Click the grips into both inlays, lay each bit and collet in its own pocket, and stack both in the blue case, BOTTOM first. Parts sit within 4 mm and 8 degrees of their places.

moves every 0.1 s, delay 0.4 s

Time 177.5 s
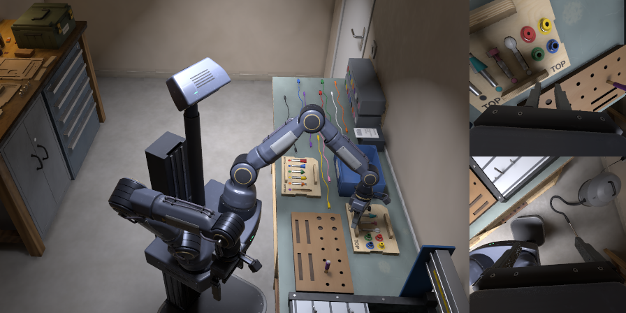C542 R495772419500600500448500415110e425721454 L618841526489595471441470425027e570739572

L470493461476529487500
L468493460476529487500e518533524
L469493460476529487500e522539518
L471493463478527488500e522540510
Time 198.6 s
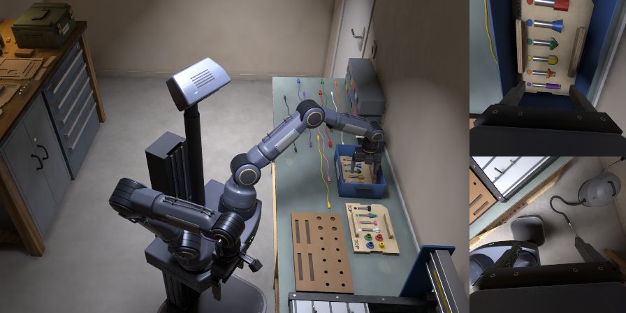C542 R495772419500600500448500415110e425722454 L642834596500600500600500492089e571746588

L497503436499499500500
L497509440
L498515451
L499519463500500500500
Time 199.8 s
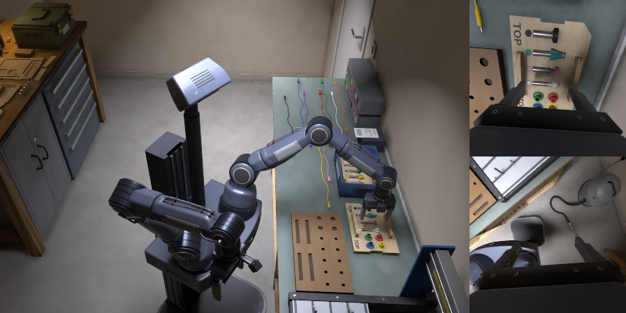C542 R495772419500600500448500415110e425722454 L641842537500600500600500494089e576746562

hold
L499507501
L499515501
L499521501
L499522500
L499517501
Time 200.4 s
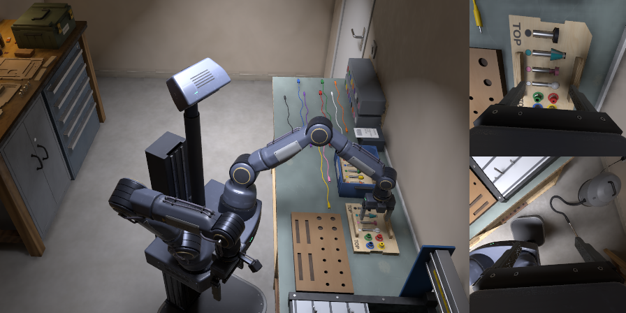C542 R495772419500600500448500415110e425722454 L641842537500600500600500494089e576746562

L499510501500500500519
hold
L499501500
hold
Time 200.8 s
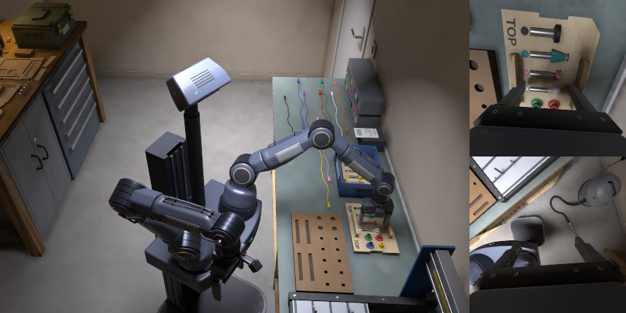C542 R495772419500600500448500415110e425722454 L641851538500600500600500494089e579750561

hold
hold
hold
hold
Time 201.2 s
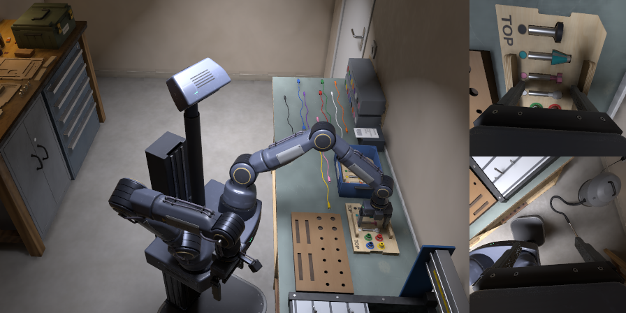C542 R495772419500600500448500415110e425722454 L641854538500600500600500494101e580751561

L499497500
L499493500
L500487500
L500479500e496493505
L500472500
L499468501
L499463502
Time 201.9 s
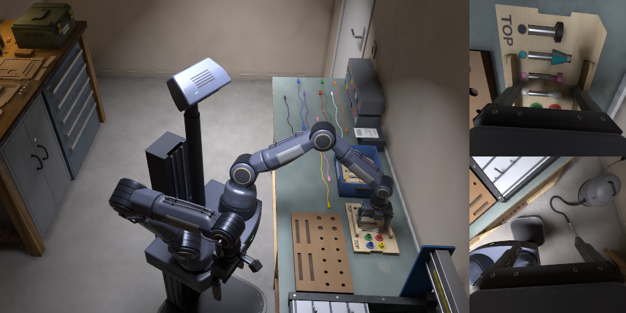C542 R495772419500600500448500415110e425722454 L641853538500600500600500494105e580751561

L500459506
L500461511
L500465516
L500470523501500499500
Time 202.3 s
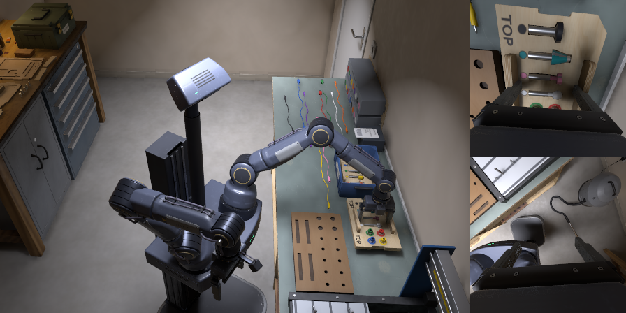C542 R495772419500600500448500415110e425722454 L641844538500600500600500494105e577747562

L500475528501501498500
L500483533501501498500
L501487537
L501492538501500498500
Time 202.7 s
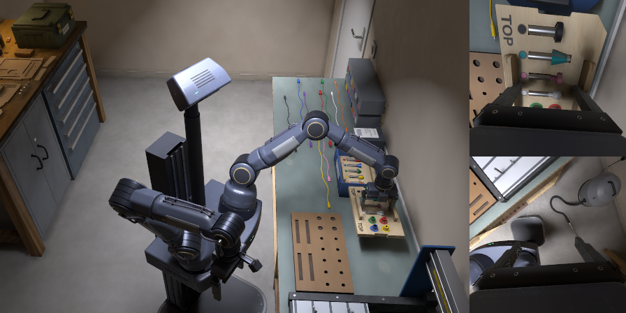C542 R495772419500600500448500415110e425722454 L641829542500600500600500494105e572741565

L501494538
L500496538501501498500
L500496537
L499497538501500499500
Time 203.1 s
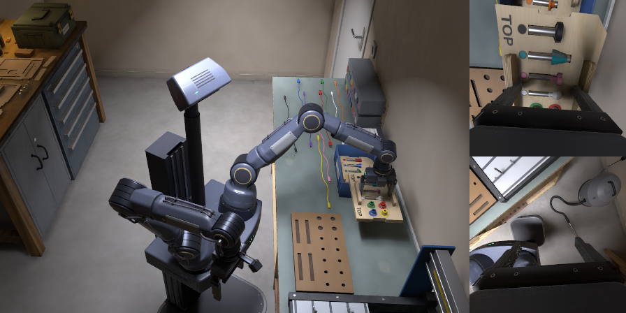C542 R495772419500600500448500415110e425721454 L642822556502600501600498492105e568738572

L500496537
L501496538
L501496537
L500496538e500506516
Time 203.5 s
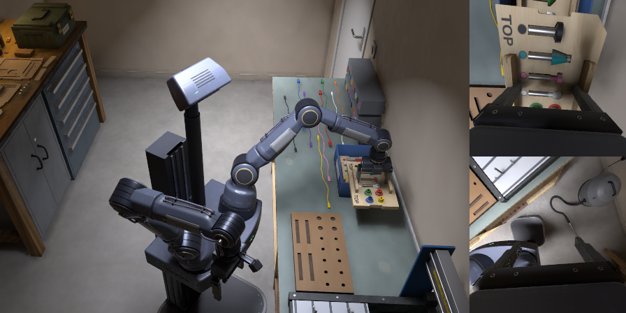C542 R495772419500600500448500415110e425721454 L643822573504600503600496491105e566737578

L500495538
L500496537
L500496535
L500496531
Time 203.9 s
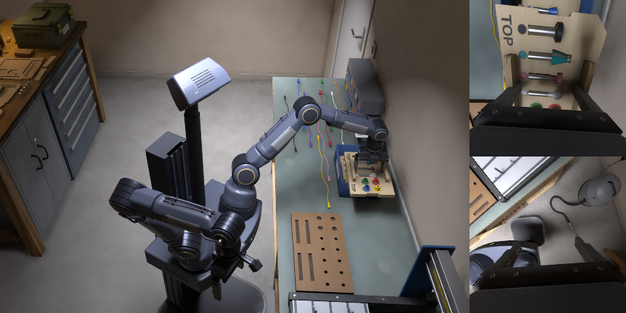C542 R495772419500600500448500415110e425721454 L643822589505600503600495491105e566738583

L500496526
L499497520
L499498516
L499500509
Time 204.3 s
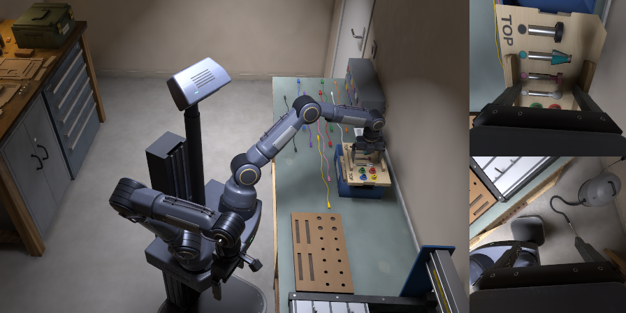C542 R495772419500600500448500415110e425721454 L644822606505600503600496491105e567742590

L499501505
L498500501
L498498499
hold
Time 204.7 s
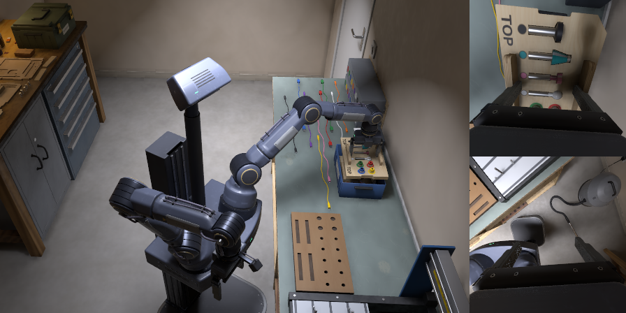C542 R495772420500600500448500415110e425721454 L644823616505600503600496491105e568745593

hold
hold
hold
hold
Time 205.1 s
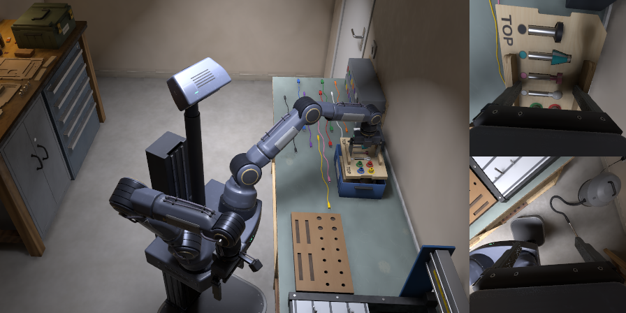C542 R495772419500600500448500415110e425721454 L644825617505600503600496491105e569746593

L498500500
L498504499500501499500
L498506499
L499503499
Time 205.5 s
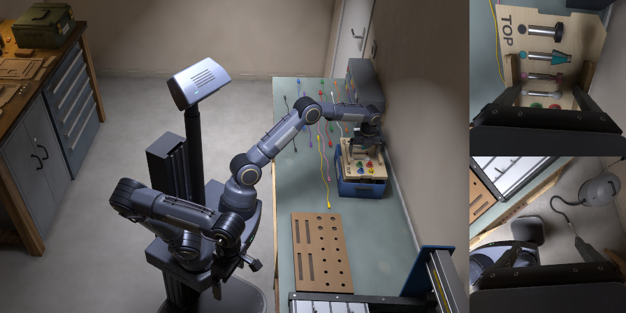C542 R495772419500600500448500415110e425721454 L644825617505600503600496491105e569746593

L497501498
L495499497
L493497496
L493496496
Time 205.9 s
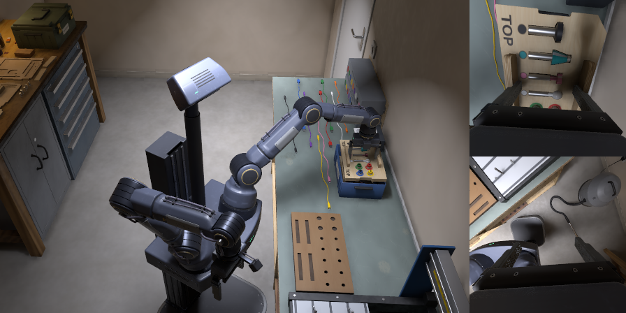C542 R495772419500600500448500415110e425721454 L644828617505600503599495490105e569746594

L496498497499500501500
L498500499498500502500
L499503500498500502500
L500503501499500502500
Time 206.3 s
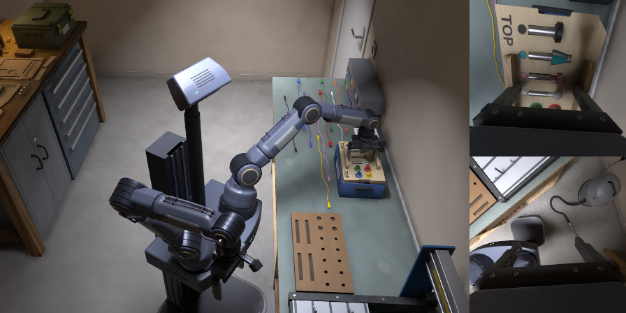C542 R495772419500600500448500415110e425721454 L642830615505600503599495491105e568745593

L500503501499500502500
L500501501499500502500
L499499500
hold
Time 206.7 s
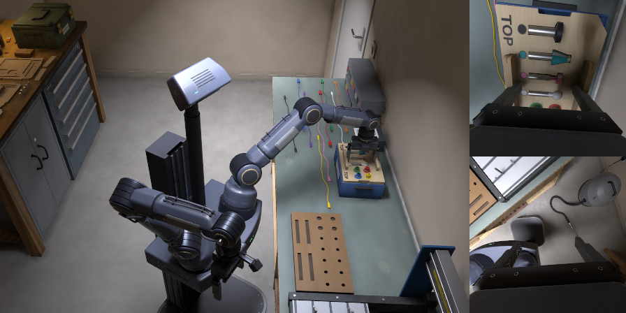C542 R495772420500600500448500415110e425721454 L642832615503600501600497491105e569747594

hold
L499499500
L499504500
L499510500
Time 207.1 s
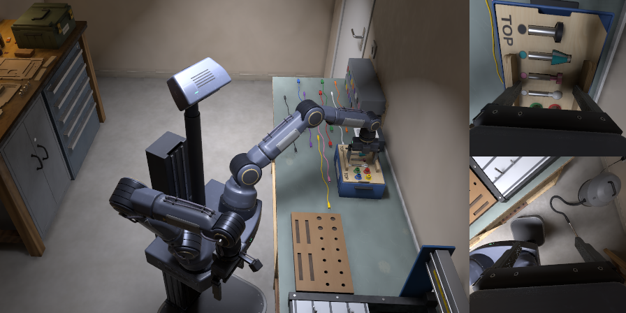C542 R495772419500600500448500415110e425721454 L643834616500600499600500491105e571750594

L499512500
L499509500
L498505500
L498502499
L498500499500500500487
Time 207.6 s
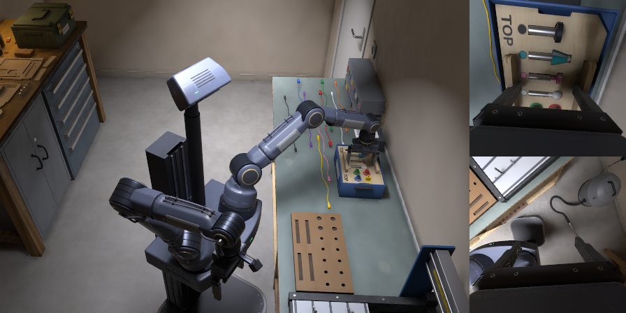C542 R495772419500600500448500415110e425721454 L643838616500600500600500491105e572751595

L499499499
hold
hold
hold
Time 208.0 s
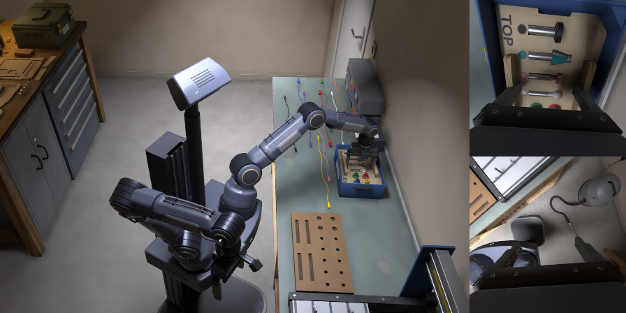C542 R495772419500600500448500415110e425721454 L643842616500600500600500491105e573753595

hold
hold
hold
L498495500
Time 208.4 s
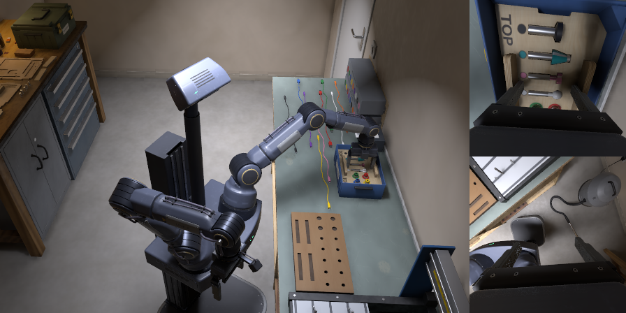C542 R495772419500600500448500415110e425721454 L643842616500600500600500491092e574753595

L498490500
L497482499
L495475497
L491470494
L486467492
L482463489
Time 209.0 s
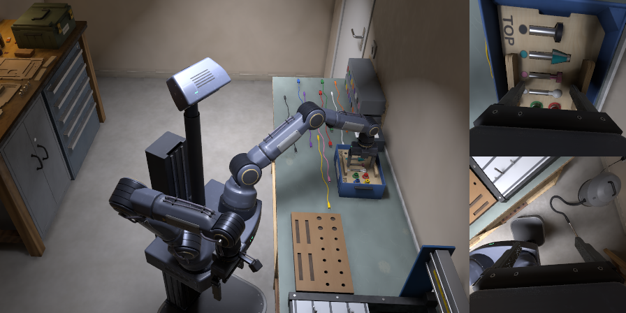C542 R495772419500600500448500415110e425721454 L643840616500600500600500491092e573752595

L478459486
L478460486
L479461486
L482467489
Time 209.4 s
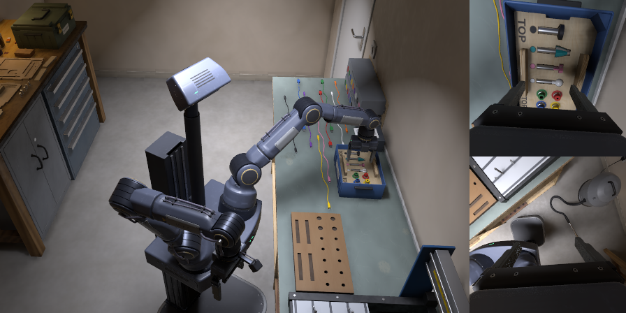C542 R495772419500600500448500415110e425721454 L640828613500600500600500491092e568745593

L486475492
L492485495
L495492498
hold
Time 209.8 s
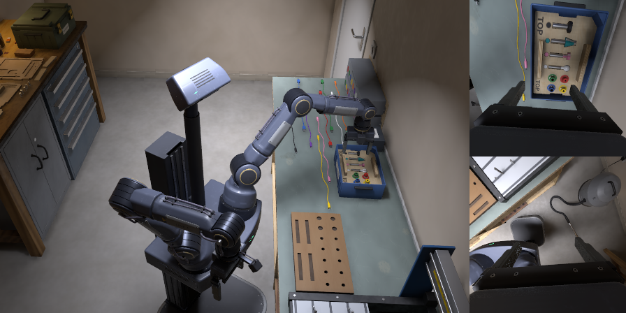C542 R495772419500600500448500415110e425721454 L631811607500600500600499491092e557733590

L499499500
hold
hold
hold
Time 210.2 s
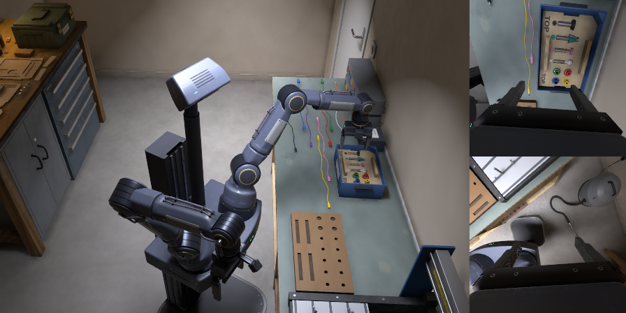C542 R495772419500600500448500415110e425721454 L627804605500600500600500491092e552729589

hold
hold
hold
hold
